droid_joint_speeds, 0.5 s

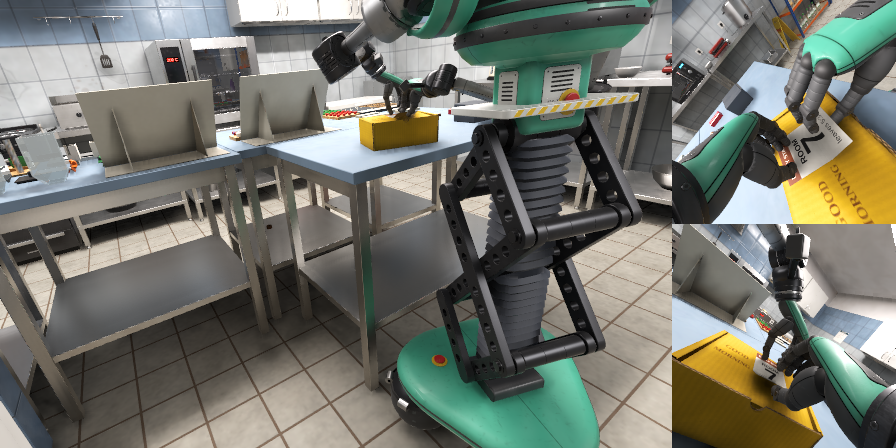R joints 16 6 -59 110 131 72 -118, 458 70 977, 62 2 -78, 78 -1 62, 23, tips 15 27 125, 21 65 125, 4 65 125, -12 66 121, -28 67 109. L joints 65 29 -60 71 94 -76 -60, 539 75 965, 1 -1 -100, 3 100 0, 26, tips 15 -26 124, 21 -67 125, 4 -67 125, -13 -68 122, -28 -70 109. Torso joints 328. Base. Camera -669 563 1117, 90 -17 -40, -23 -97 -9

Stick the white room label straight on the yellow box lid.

[-0.21, 0.32, -0.02, 0.55, -0.05, 0.14, -0.12, 0.77, 0.000, 0.000, 0.000, 0.000, 0.000, 0.000, 0.000, 0.000, 0.000, 0.000, 0.000, 0.000, 0.000, 0.000, 0.000, 0.00, 0.00, 0.00, -0.01, 0.00, 0.00, 0.00, 0.71, 0.000, 0.000, 0.000, 0.000, 0.000, 0.000, 0.000, 0.000, 0.000, 0.000, 0.000, 0.000, 0.000, 0.000, 0.000, 0.000, 0.000, 0.000, 0.000]
